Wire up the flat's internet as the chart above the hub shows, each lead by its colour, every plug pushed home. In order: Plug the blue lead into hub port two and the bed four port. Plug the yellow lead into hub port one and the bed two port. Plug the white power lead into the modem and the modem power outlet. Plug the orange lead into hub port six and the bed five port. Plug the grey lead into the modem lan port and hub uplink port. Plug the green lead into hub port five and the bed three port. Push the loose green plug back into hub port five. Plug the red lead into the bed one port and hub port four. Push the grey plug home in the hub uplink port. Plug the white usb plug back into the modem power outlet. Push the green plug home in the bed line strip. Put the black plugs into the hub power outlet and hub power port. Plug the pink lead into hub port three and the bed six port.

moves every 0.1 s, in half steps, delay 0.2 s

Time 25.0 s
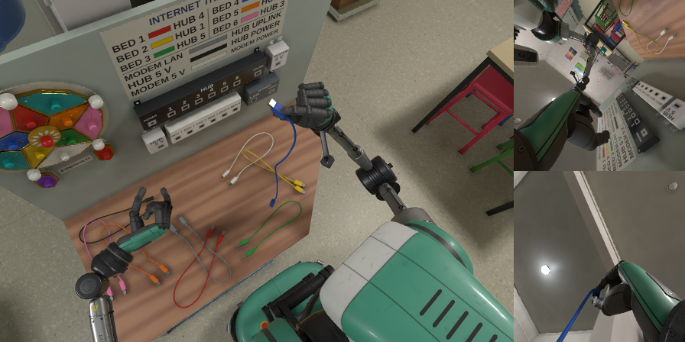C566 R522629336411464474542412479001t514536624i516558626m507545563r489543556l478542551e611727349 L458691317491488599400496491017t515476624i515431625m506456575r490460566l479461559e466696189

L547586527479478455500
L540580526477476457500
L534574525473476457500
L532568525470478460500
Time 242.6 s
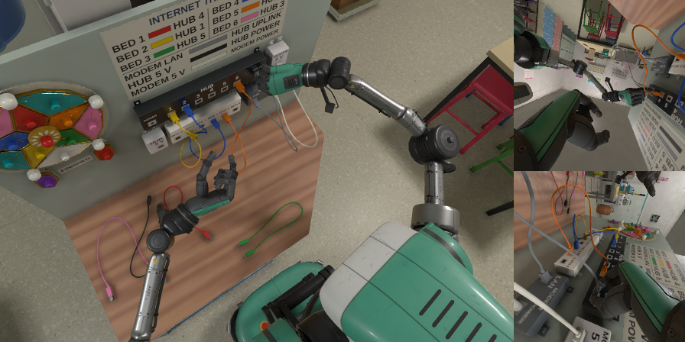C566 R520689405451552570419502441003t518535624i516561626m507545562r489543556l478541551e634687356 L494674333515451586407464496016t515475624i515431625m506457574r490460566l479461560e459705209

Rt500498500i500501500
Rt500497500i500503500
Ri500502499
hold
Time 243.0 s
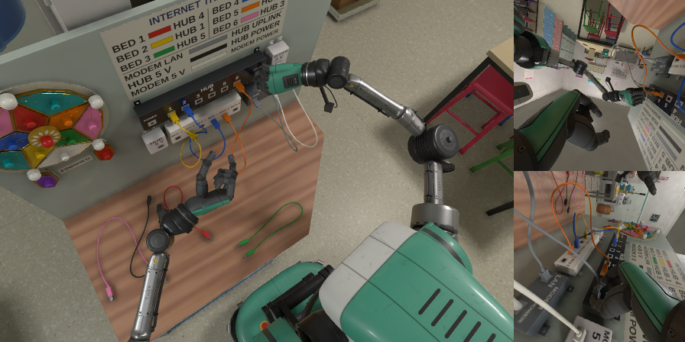C566 R520689405451552570419502442007t518532624i516564626m507545562r489543556l478541551e634687356 L494675333515451586407464496016t515475624i515431625m506457574r490460566l479461560e459705209

Rt499498500i499500500m500499505r500498503l500499503
R502498498t498498500m500499506r500498506
R507492491m499501507r501498506l501497504
R515486480t498499501m499500505r500500503l501499504
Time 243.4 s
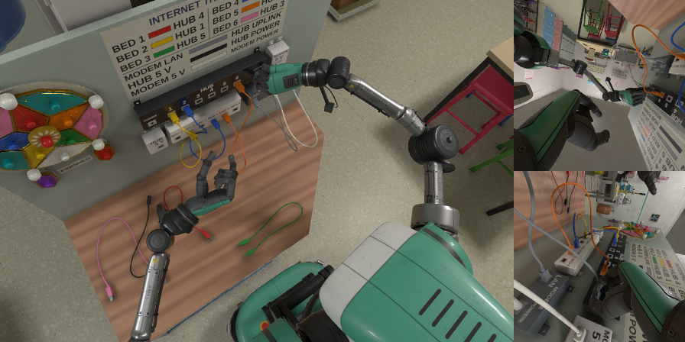C566 R520689405451552570419502442009t517530624i515565625m507544566r490541559l478541553e634687355 L494674333515451586407464496016t515475624i515431625m506457574r490460566l479461560e459705209

R523480466m500501504r500500502l501499504
R530474457m500500502r500500502
R537470448m500500502r500500502
R540468443m500500502r500500502l500500502
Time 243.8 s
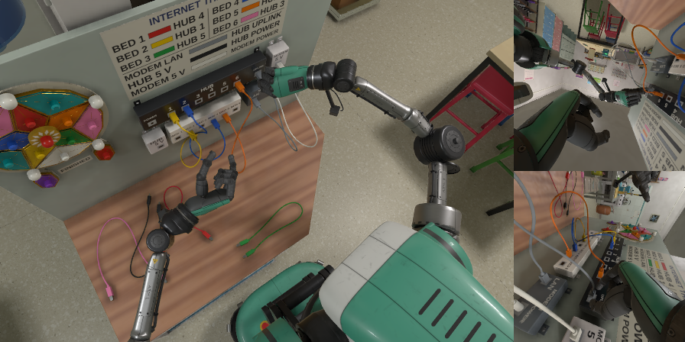C566 R524685399451551570419502442011t515529625i515565625m506545571r490540563l479539558e640686354 L494674333515451586407464496016t515475624i515431625m506457574r490460566l479461560e459705209

R541466439r500500502
R543466439m500500502r500500502 L506500499500502500500
R546468443497498496500 L531504501495512497500
R551472450497496494500m500499501e540490482 L559508501491524495500
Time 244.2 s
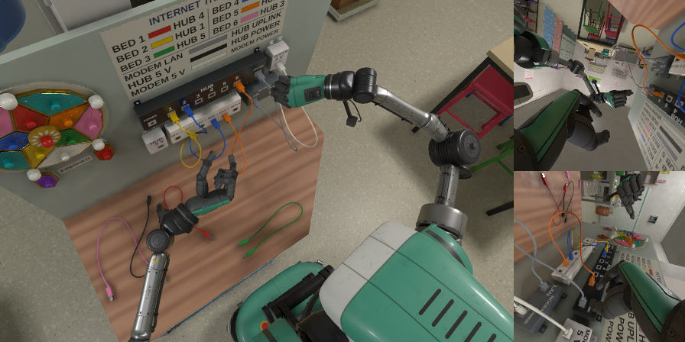C566 R533678387451551570419502442011t515529625i515565625m506544573r490540565l478539560e649684351 L494674333515451586407464496016t515475624i515431625m506457574r490460566l479461560e459705209

R566480468493492491500 L579510500485532496500
R581488486490486489500t500498500i500502500 L585512497483534496500
R587500503490480489500t500495500i500504500 L586518495482534499500
R588504517490478489500i500504500 L584520493480534499500
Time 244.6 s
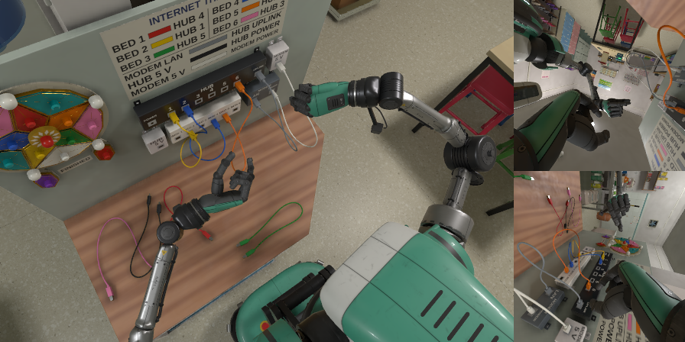C566 R546674379450557565422504437011t515529625i515565625m507543574r490540566l478539560e658684347 L509677333531458585407468518016t515475624i515431625m506457574r490460566l479461560e459705216

R585510528491478491500 L582520492478534501500
R584516534493476495500 L581524490478534503500e498490551
R583520538496474499500 L585528485475536506500
R579522541498474500500 L588534481471540508500
